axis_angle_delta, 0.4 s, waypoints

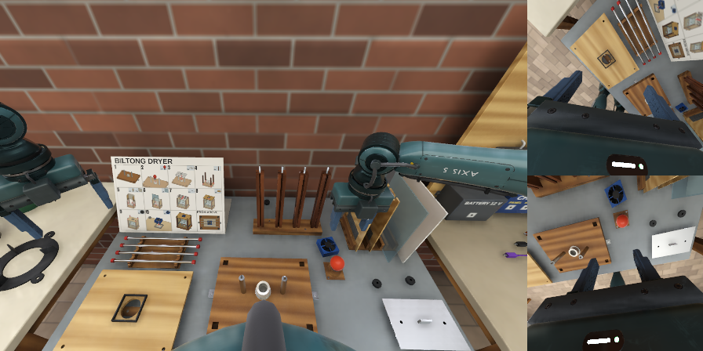R 427 -206 292, 0 0 -100, -1 -100 0, 62. L 389 389 372, 0 0 -100, 63 -78 0, 110. Base. Head 0 40. Camera 114 0 711, 77 0 -64, 0 -100 0

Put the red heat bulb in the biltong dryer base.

right position: 3.1 -4.3 -15.5; rotation: -0.01 -0.60 -0.80 1.1
left position: 0.1 0.0 0.0; rotation: -0.32 -0.68 0.66 0.2
base: 0.0 0.0 0.0
head: 0.1 0.0
